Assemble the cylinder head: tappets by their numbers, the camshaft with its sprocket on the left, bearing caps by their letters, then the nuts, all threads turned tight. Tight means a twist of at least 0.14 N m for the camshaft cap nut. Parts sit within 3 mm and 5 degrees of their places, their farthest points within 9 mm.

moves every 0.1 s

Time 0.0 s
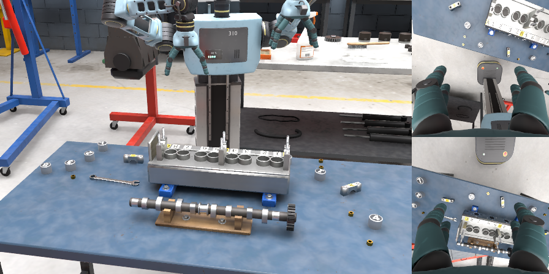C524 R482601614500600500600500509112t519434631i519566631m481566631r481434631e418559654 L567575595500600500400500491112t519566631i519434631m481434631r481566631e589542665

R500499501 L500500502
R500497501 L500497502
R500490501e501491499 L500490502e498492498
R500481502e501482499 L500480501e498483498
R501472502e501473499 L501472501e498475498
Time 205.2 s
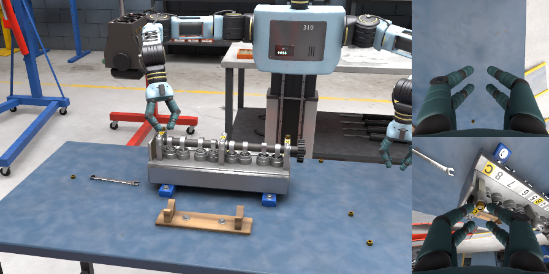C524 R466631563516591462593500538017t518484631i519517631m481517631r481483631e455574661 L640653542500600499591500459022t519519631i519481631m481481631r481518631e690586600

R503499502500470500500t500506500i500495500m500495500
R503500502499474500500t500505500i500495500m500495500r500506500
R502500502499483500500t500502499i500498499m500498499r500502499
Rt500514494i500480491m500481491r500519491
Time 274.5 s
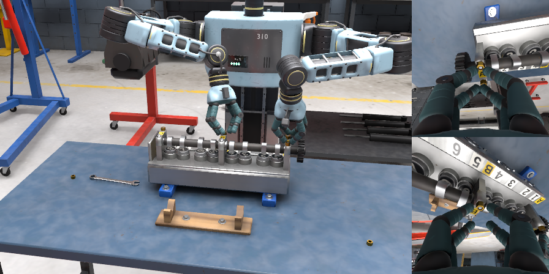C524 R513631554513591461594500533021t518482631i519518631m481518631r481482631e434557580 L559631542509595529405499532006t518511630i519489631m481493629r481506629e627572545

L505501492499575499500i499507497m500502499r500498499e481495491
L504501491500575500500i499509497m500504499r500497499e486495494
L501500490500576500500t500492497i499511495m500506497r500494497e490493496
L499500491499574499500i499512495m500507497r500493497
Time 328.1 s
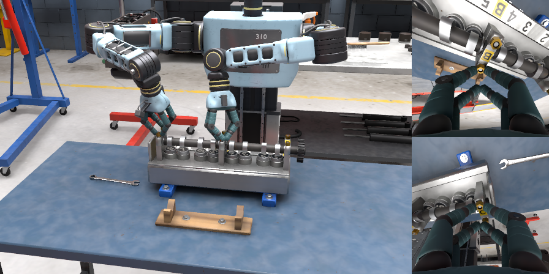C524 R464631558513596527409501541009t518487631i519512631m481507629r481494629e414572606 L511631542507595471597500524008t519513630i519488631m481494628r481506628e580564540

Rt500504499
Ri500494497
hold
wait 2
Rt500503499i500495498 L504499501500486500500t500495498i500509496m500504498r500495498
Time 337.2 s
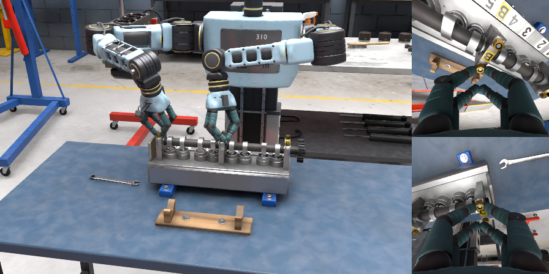C524 R464631558513596527409501541011t518486631i519513631m481507628r481492628e414573606 L512631542512595473592500540011t519513631i519486631m481491629r481506629e579565540

Rm500504500r500496500 L507498507500430500500t500504500r500504500
R501499501500498500500i500503500m500504500 L507498508500426500500t500503500m500497500
R500499501500487500500i500503500m500506502r500495502 L505499509500425500500t500501500i500498500m500496501r500506501
R499499502500473500500t500499500m500507502r500494502 L504499509500424500500t500501500i500498500m500495501r500507501e494505501
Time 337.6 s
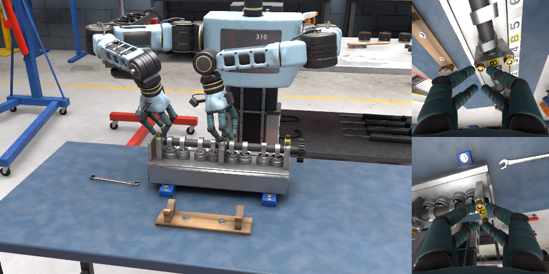C524 R464631558512596527408501539018t518483631i519517631m481511629r481488629e414573606 L514630544527596489538500593018t519517631i519483631m481488629r481510629e574568541

R496498501500455501500m500506502r500494502e507495483 L502500509500424500500m500494502r500507502e501507499
R494498501500441501500m500505501e507493483 L500499509500424499500r500505501e506507498
R493498499500431500500m500503501r500497501 L498499509500424499500e510506497
R493498499500426500500 L497499508500424499500m500498501r500502501e515507495
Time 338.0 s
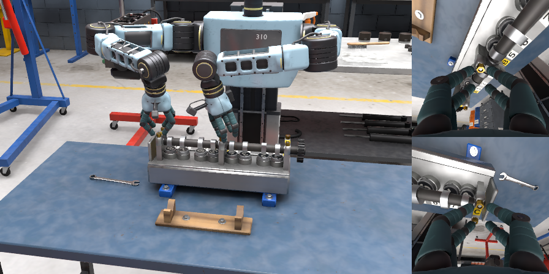C524 R462630558498596529400500494020t518482631i519518631m481517630r481483630e416571601 L514631547528596510467500594020t519518631i519482631m481483631r481517630e575570541

R494498497500424500500 L495499507500424500500e521505494
R495498496500424501500 L494499506500424500500e526502494
R496499494500424501500 L494500505500424500500
R497499493500424501500 L493499503500424500500
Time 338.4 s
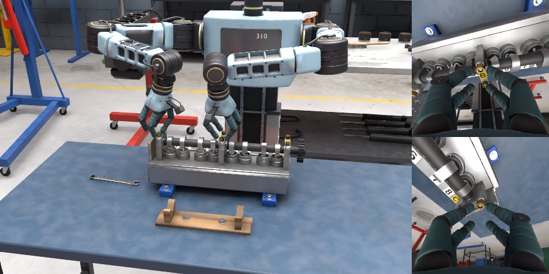C524 R459630557476596516445500417020t518482631i519518631m481518631r481482631e417570599 L511631549509596528405500530020t519518631i519482631m481482631r481518631e583571539

R499499492500424500500 L493499501501424500500
R501499493500424500500 L492499499501424500500
R503499493500424501500 L493499497501424500500
R504499493500424501500e490502528 L494499496501424500500
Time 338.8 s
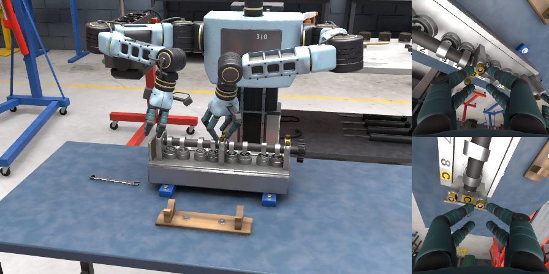C524 R459630553472596493524500403020t518482631i519518631m481518631r481482631e415571605 L508631549486596525413500450020t519518631i519482631m481482631r481518631e592569538

R506499494500424501500e490503532 L496499495500424501500
R507499495500424501500e491503535 L497499494500424501500
R508499496500424500500 L499499493500424501500
R509499498500424500500 L500499492501424501500
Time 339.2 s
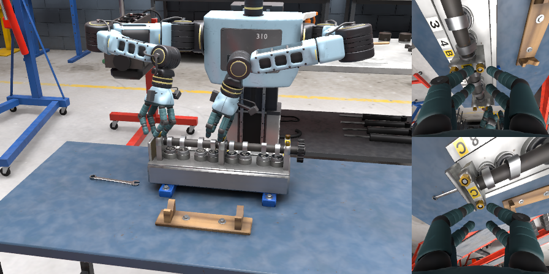C524 R461630551486596475587500451020t518482631i519518631m481518631r481482631e412572615 L506631546472596506477499403020t519518631i519482631m481482631r481518631e597561539

R509499499500424500500 L502500493501424501500
R509499501499424500500 L503501493501425501500e480474508
R509499502499424500500 L504501494500435501500
R509499504499424500500 L504500495500448501500
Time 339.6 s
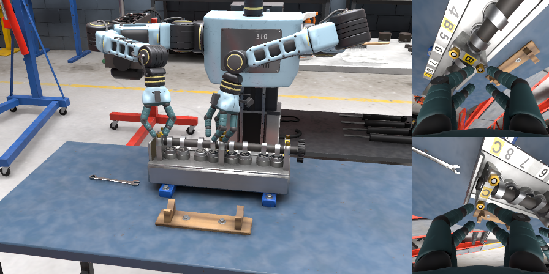C524 R464630551509596473595500531020t518482631i519518631m481518631r481482631e410574624 L507631544475596484554500416020t519518631i519482631m481482631r481518631e592553541

R508499506499424500500 L504500497500467500500
R507500507499423500500 L503500499500482500500
R506500508499423499500e501496485 Le496499501
R505501509500425499500
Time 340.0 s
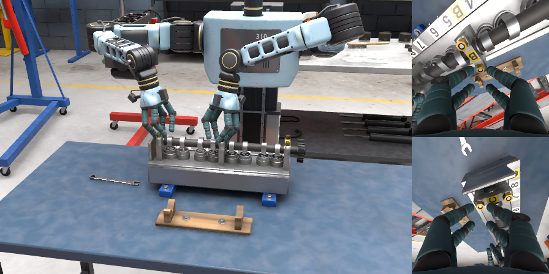C524 R466630553526596488541500591020t518482631i519518631m481518631r481482631e410574623 L507631543481595477576500435020t519518631i519482631m481482631r481518631e589551542

R503500508500435499500
R501499507499448500500
R501499505499467500500
hold
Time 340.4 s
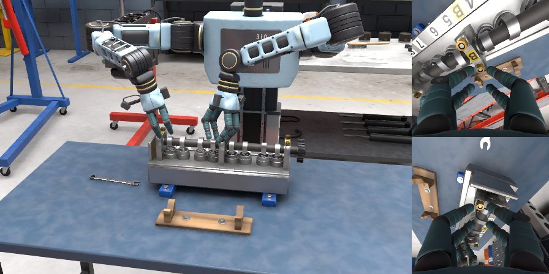C524 R467631555529596505481500598020t518482631i519518631m481518631r481482631e411573618 L507631542481595477576500435020t519518631i519482631m481482631r481518631e589551542

hold
R501500501500498500500
hold
hold
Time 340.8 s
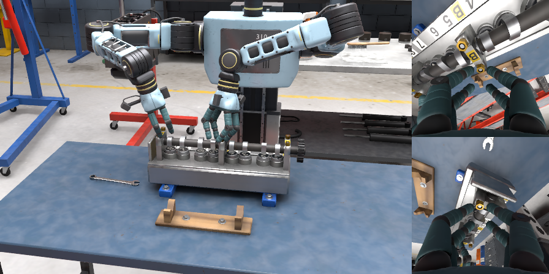C524 R467631555529595507475500597020t518482631i519518631m481518631r481482631e411573617 L507631543481595477576500435020t519518631i519482631m481482631r481518631e589551542

hold
R501499500500503500500t500505500i500495500m500495500r500505500 Lt500496501i500505500m500506500r500495500
R502499500500508500500
R502499499500518500500r500505500 Lt500496500i500505500r500494500
